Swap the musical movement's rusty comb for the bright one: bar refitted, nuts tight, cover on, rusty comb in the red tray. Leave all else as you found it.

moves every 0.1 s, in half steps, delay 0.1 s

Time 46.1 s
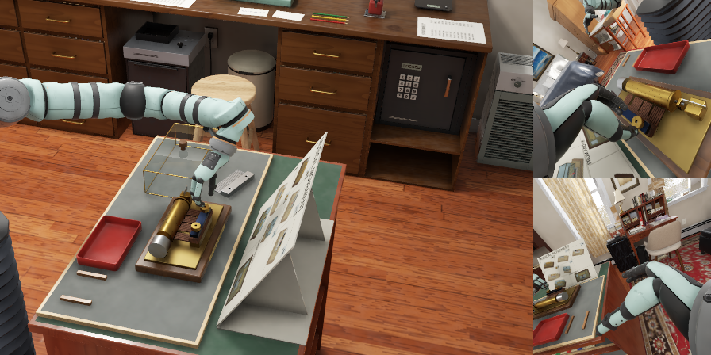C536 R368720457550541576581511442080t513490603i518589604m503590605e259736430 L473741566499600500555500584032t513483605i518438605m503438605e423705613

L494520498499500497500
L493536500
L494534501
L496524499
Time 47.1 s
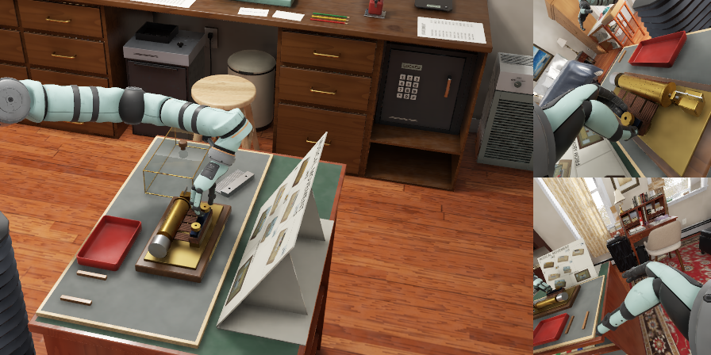C536 R368720457550541576581511442080t513490603i518589604m503590605e259736430 L473749566500600500555500584032t513483605i518438605m503438605e422709614

hold
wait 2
Lt500494500i500504500m500505500
hold
Lt500494500i500505500m500505500
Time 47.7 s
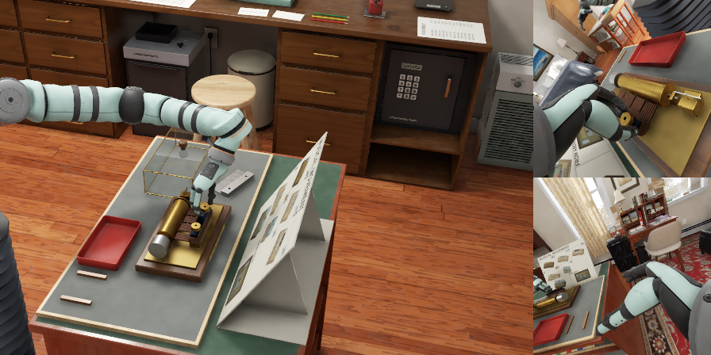C536 R368720457550541576581511442080t513490603i518589604m503590605e259736430 L473749566500600500555500584031t513482605i518439605m503439605e422709614

Lt500495500i500504500m500505500
Lt500496500i500504500m500505500
Lt500496500i500504500m500505500
Lt500500499i500505500m501500500
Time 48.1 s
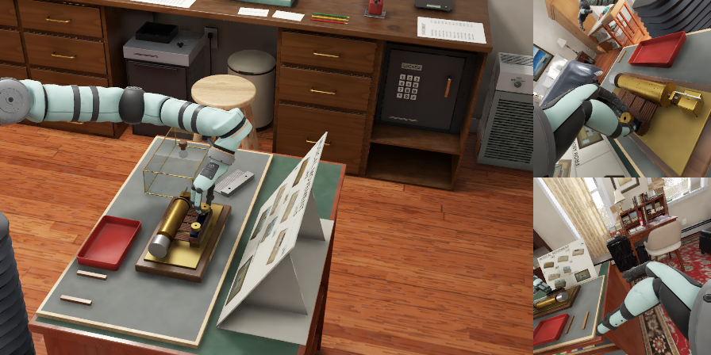C536 R368720457550541576581511442080t513490603i518589604m503590605e259736430 L473749566500600500555500584019t513476605i518445605m503445606e422709614

Lt500496499i500502500m500501500
Lt501489497i500505498m500503498
Lt501484495i500507497m500506497
L496500499500492500500t501488497i500506498m500505498
L495498497500480500500
L495498497500470500500i499506498
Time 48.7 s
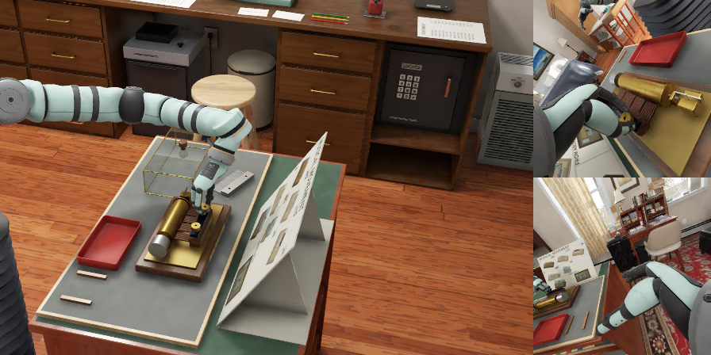C536 R368720457550541576581511442080t513490603i518589604m503590605e259736430 L473749566500600500553500585016t513474604i518446605m503446605e422709615

L495498497500462500500t501488497
L497498498500458500500
L497500498498454499500
L497500498498446499500
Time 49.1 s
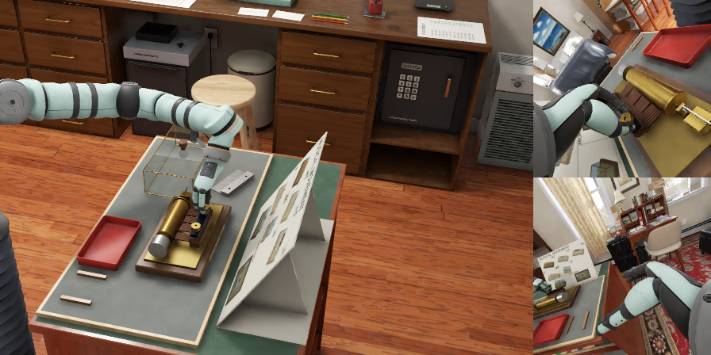C536 R368720457550541576581511442080t513490603i518589604m503590605e259736430 L472749566500600500532500595016t513475605i518447605m503446605e418709621

L497498498500436500500
L498500496500422500500t501486495i500507498
L498500496500408500500t501485495i500508498m501505498
L498500496500400500500t502483494i499509497m501506498e472456539
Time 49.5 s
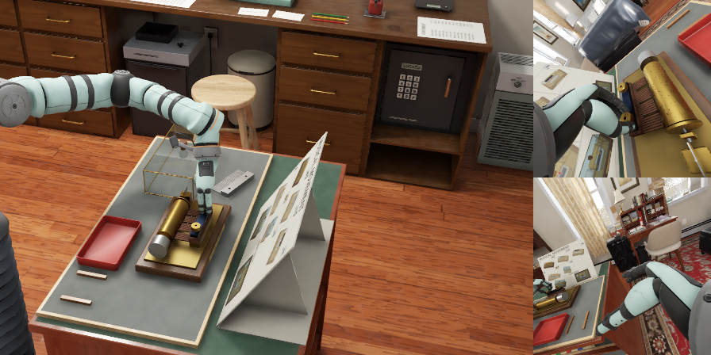C536 R368720457550541576581511442080t513490603i518589604m503590605e259736430 L472749566500600500479500598016t513475605i518446605m503446605e412705631

L498500496498400499500t501484495i499510497
L498500496500400500500
L498502496500398500500t501485495
L498502496498396499500
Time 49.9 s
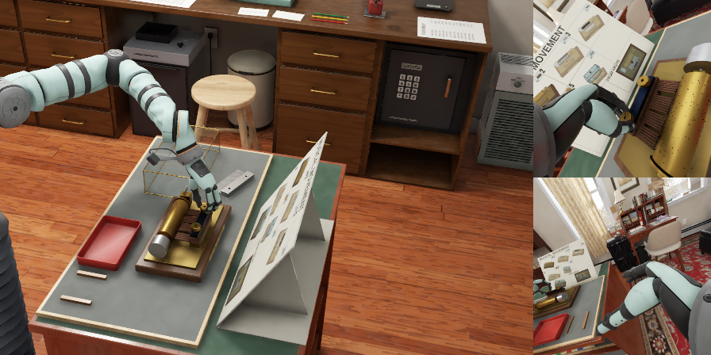C536 R368720457550541576581511442080t513490603i518589604m503590605e259736430 L472749566500600500417500556015t513473604i518446605m504445605e409694635

L499500497498396499500
L499500497500396500500
L498500499502396501500
L497500498502408501500
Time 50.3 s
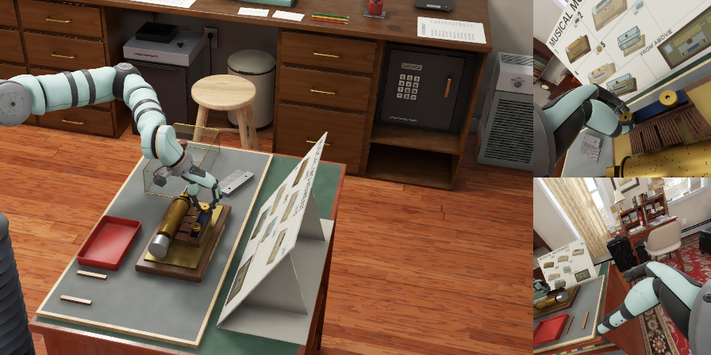C536 R368720457550541576581511442080t513490603i518589604m503590605e259736430 L473749565500600499402500480015t514474604i518446605m504446605e416701626

L497500498501430498500
L496498499501444498500
L494498498500450500500t500486496i499508498m500505499e514484476
L493502488501460503500t500487496i499507498m500504499e520428475
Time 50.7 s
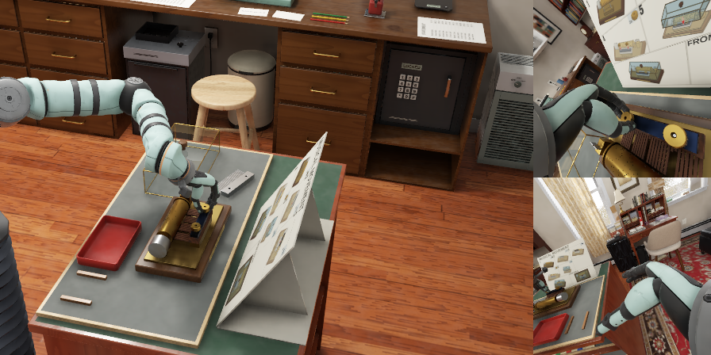C536 R368720457550541576581511442080t513490603i518589604m503590605e259736430 L473749565501600500428500430015t514474604i518447605m504447605e423703614

L494502491501470503500t500489497i499506498e517392475
L493502496499476502500t501489497i499509497m500507497e507394476
L493502500498476499500t502488496i499511497e501406469
Re524494492 L493502500498478499500t502487495i499512496m501508496e497418464
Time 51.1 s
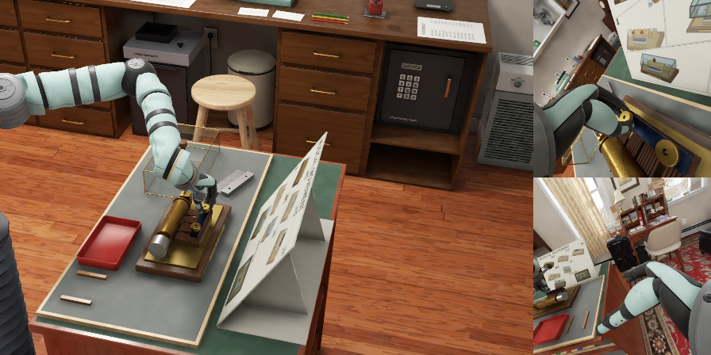C536 R368720457550541576581511442080t513490603i518589604m503590605e259737429 L473749565499600501447500415015t513473604i518445605m503445606e428683605

Re528498487 L494502501498478499500t501486495m501507497e496432459
L494500501498478499500e497452462
L496500499498480499500e497466464
L496500499498480499500e498476467
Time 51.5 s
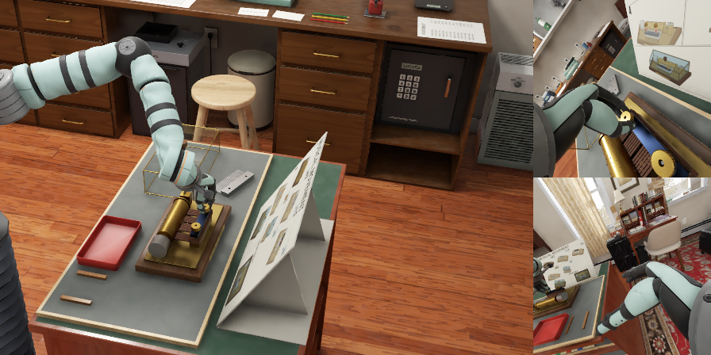C536 R368720457550541576581511442080t513490603i518589604m503590605e259736430 L473749565500600500461500408015t514474604i518446605m504447605e427666594

L494500501500480500500t499487496i500509498m500504499e498484470
L494500501500480500500t499488497i500507498e500492476
L496500499500486500500t499486496i500508498
Lt500484495i499509497m500504498
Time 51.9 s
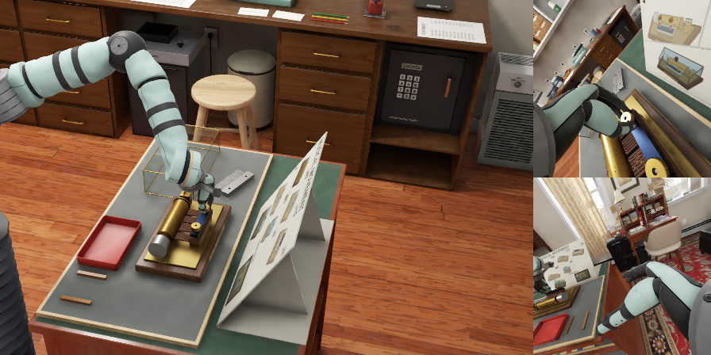C536 R368720457550541576581511442080t513490603i518589604m503590605e259736429 L473749565500600500476500403016t513475604i518447605m503447605e426659585

Lt501483494m500505498e503508507
hold
hold
hold
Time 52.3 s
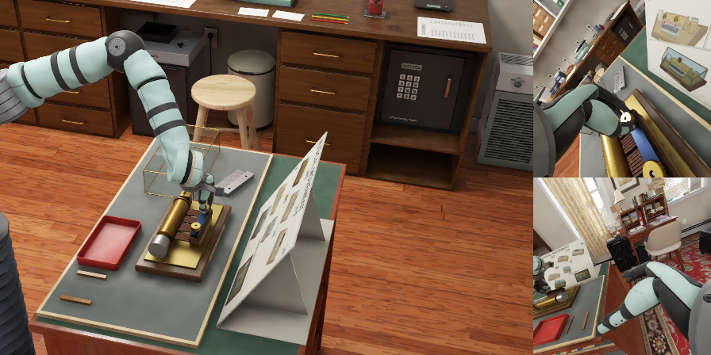C536 R368720457550541576581511442080t513490603i518589604m503590605e259736429 L473749565500600500478500402015t513475605i518447605m503447605e426658583

Lt500491498i500504499m500502499
L493500500500512500500t500500501i500501500m500501500e504518537
L493500500502552501500t500501500i500499500m500499500e503536589
L494498498502594501500t500501500i500498500m500498500e496548625
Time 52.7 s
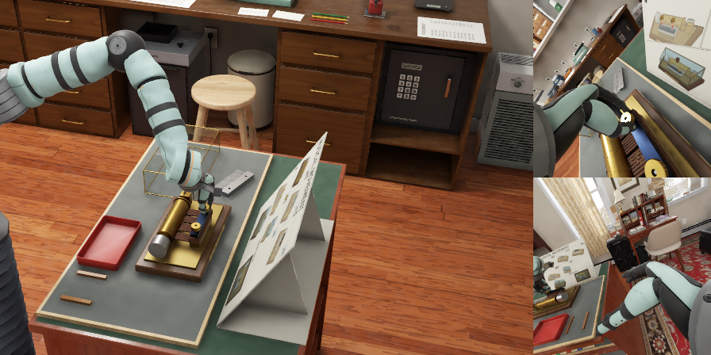C536 R368720457550541576581511442080t513490603i518589604m503590605e259736429 L473749566500600500470500405017t513476605i518446605m503447605e426659584

L496496499500612500500t499502499i500498500m500497500e481548636
L495496497498616499500t499502499i500498500m500496500
L495498497498616499500t499503499i500497500m500496500
L495500497498616499500i500498500
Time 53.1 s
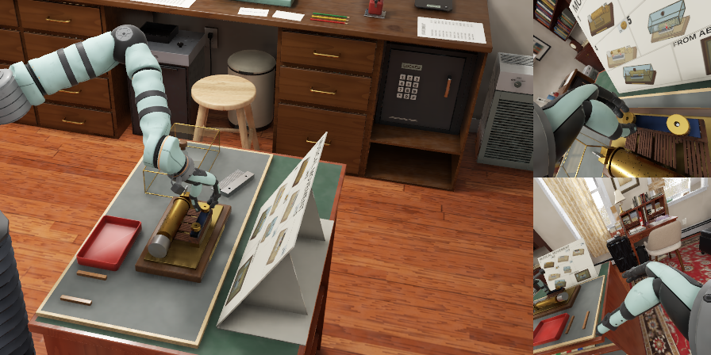C536 R368720457550541576581511442080t513490603i518589604m503590605e259736430 L473748566500600500410500457023t513479604i518444605m503443605e423666608

L495500497498616499500t500502500
L494500498500612500500i500499500
L492500497498598499500m501499500
L492500494498580499500
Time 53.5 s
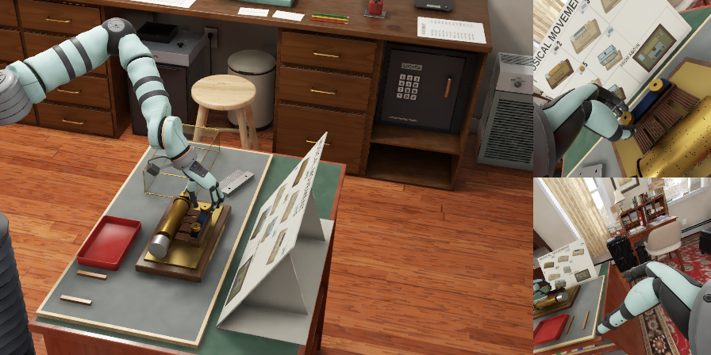C536 R368720457550541576581511442080t513490603i518589604m503590605e259736430 L472748566498600501407498538027t513481604i518442605m503441605e414669625

L491500496498572499500i500499500
L493498496498570499500
L496496495498568496500
L496498495499570497500e512526496
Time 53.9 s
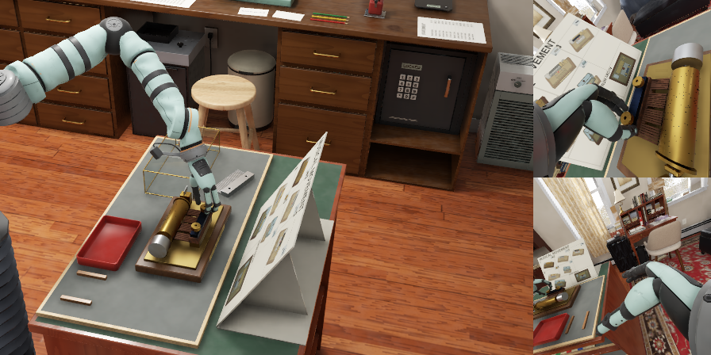C536 R368720457550541576581511442080t513490603i518589604m503590605e259736430 L472748566499600501440499580028t513481604i518441605m504440605e412669628

L495498497498572499500
L494500498499578502500
L496500495500586500500e537546467
Re527500489 L496500492500594500500e542580463
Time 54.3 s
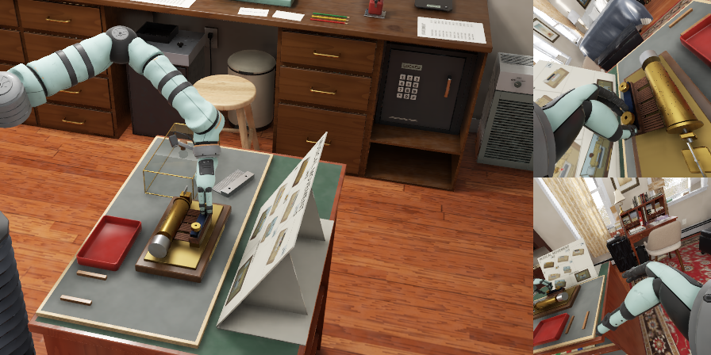C536 R368720457550541576581511442080t513490603i518589604m503590605e259736430 L473748566500600501493499600028t513481604i518441605m504440605e415674625

L495504497500600500500e545600451
L495508504502580501500e535588451
L493506503502540501500
hold
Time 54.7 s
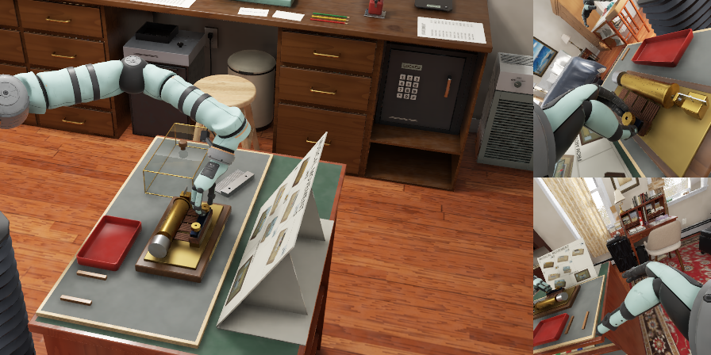C536 R368720457550541576581511442080t513490603i518589604m503590605e259736430 L473749566500600499553501585028t513481604i518441605m504440605e423689617

hold
hold
hold
L497502498
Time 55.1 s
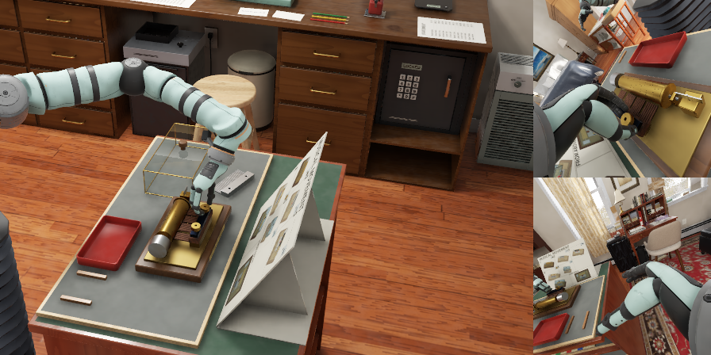C536 R368720457550541576581511442080t513490603i518589604m503590605e259736429 L472749566500600500555500584028t513481604i518441605m504440605e424690616

L498502496
hold
hold
L494498498t500498500i500502500m500502500
Lt500495500i500505500m500504500
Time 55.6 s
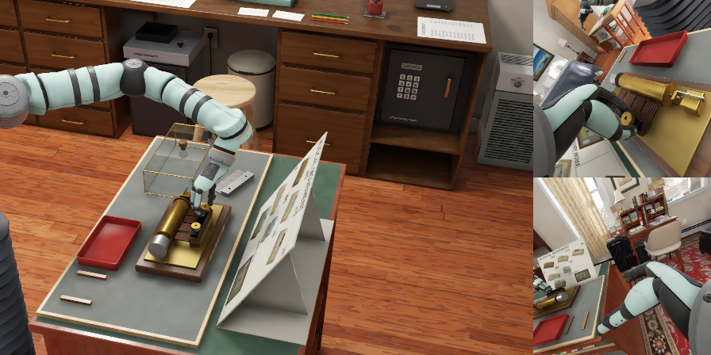C536 R368720457550541576581511442080t513490603i518589604m503590605e259736429 L473749565500600500555500584028t513481604i518441605m504440605e424691615

L496500499500498500500m500504500e502520497
Lt500496500i500505500m500504500e502524497
L494500498500498500500t500501500i500505500m500504500
L495500497500490500500i499500500m500504500e498518503
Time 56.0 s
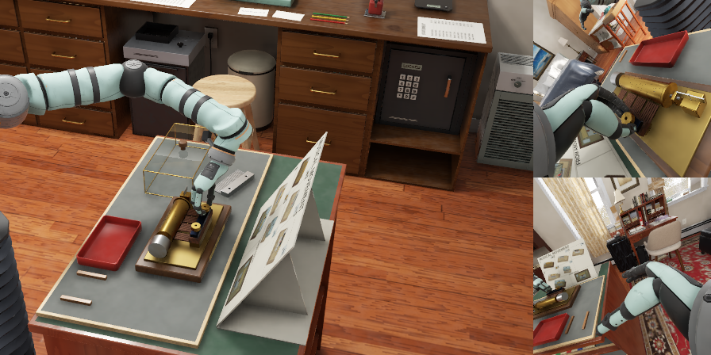C536 R368720457550541576581511442080t513490603i518589604m503590605e259736430 L473749566500600500554500584020t513478604i518445605m504444605e424692616

L495500497500454500500i500499500m500504500e483508532
L496502499500418500500m500505500
L496498499500402500500t500498500i500501500m499500500
L496498499500400500500t501492499i500506499m500501499
